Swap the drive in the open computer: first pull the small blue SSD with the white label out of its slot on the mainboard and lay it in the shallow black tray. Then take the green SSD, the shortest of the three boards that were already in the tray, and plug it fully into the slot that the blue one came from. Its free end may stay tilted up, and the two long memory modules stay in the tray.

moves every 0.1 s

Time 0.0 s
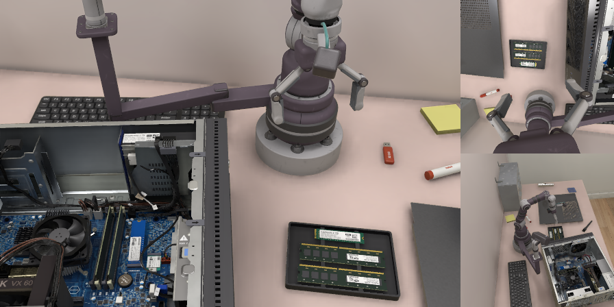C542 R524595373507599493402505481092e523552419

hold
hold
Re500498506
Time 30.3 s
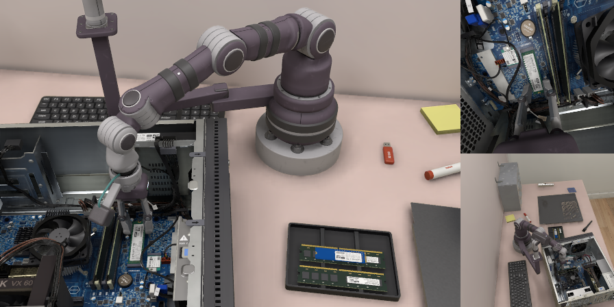C542 R458651375500600500400500497022e492589403

hold
hold
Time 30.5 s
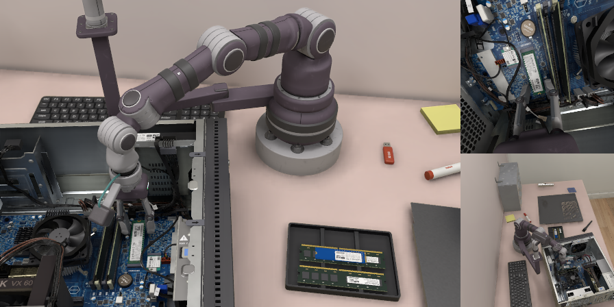C542 R458651375500600500400500497027e492589403

hold
R500497500
R500493500
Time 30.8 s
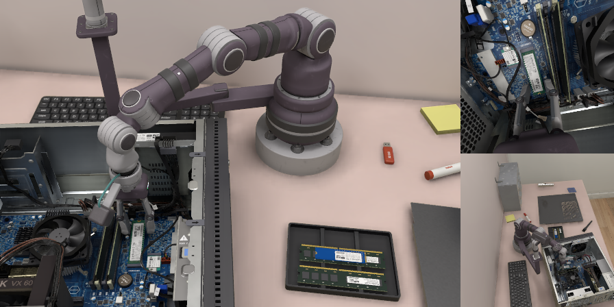C542 R458651375500600500400500497027e492588403

R500483499499500500500
R500473498498500502500
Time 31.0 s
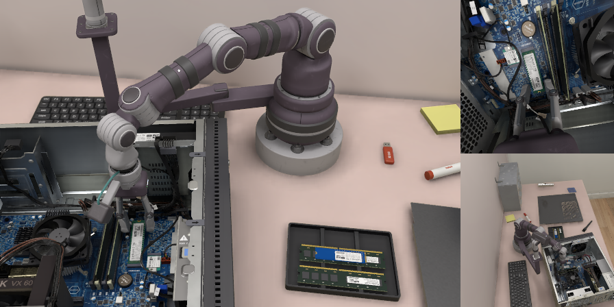C542 R458649375500600500400500498027e493587404

R500460497496500504500
R500449496494500507500
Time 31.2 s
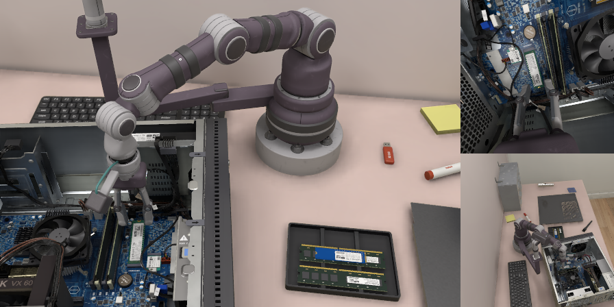C542 R458643374498600498400498498027e494583404

R500438495491500510500
R500433493489500512500
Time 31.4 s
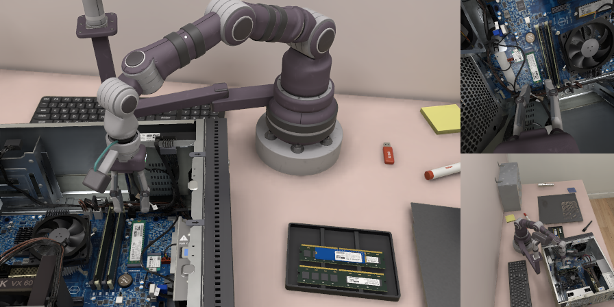C542 R457633373493600494400493498027e496575406

R501434493489500513500
R500440493490500512500
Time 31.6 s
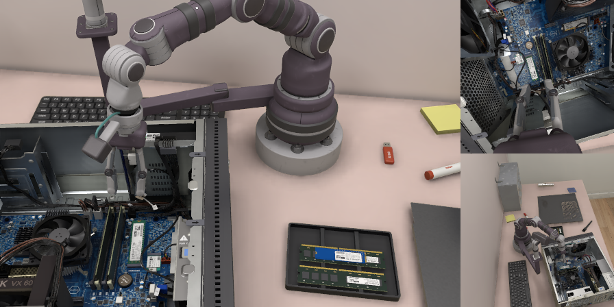C542 R458622372486598488401486498027e500568408

R500453495492500509500
R500467496494500506500
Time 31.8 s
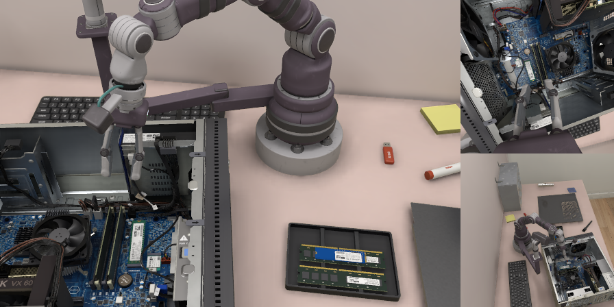C542 R458613371480596483402480499027e503564410

R500481497496500504500
hold
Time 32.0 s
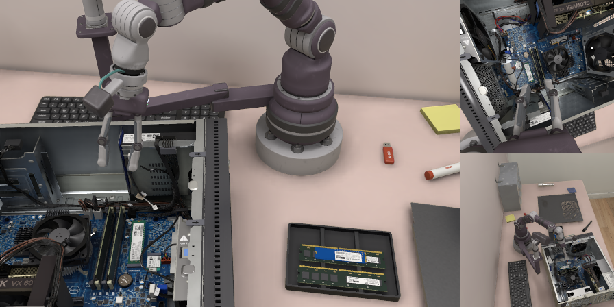C542 R458609371477595480403477500027e504563411

hold
hold
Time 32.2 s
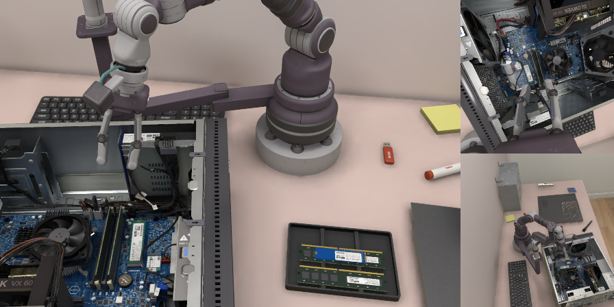C542 R458609371477595480403476500027e505563411

hold
hold
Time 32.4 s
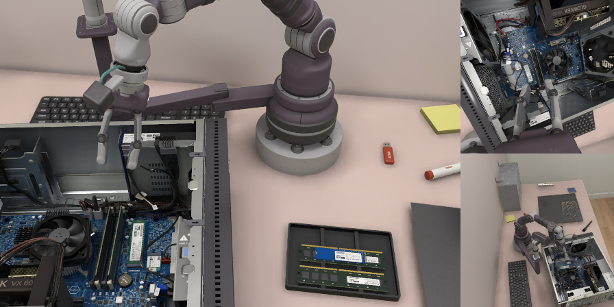C542 R458609371477595479403476500027e505563411

hold
hold
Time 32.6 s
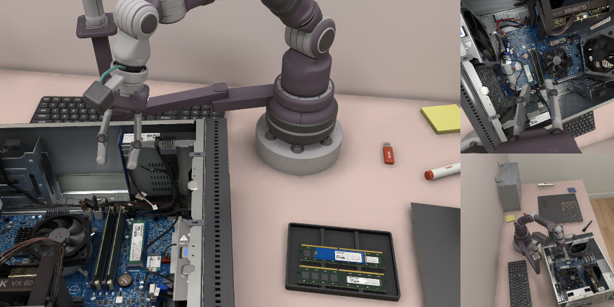C542 R458609371477595479403476500027e505563411

hold
hold
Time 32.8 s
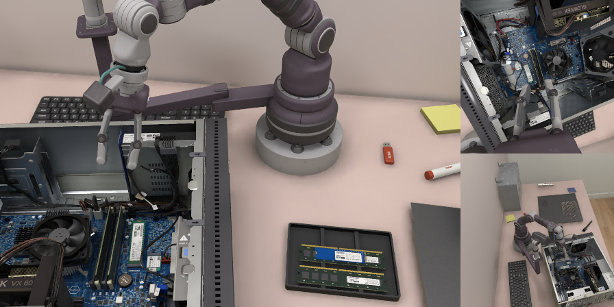C542 R458609371477595479403476500027e505563411

done
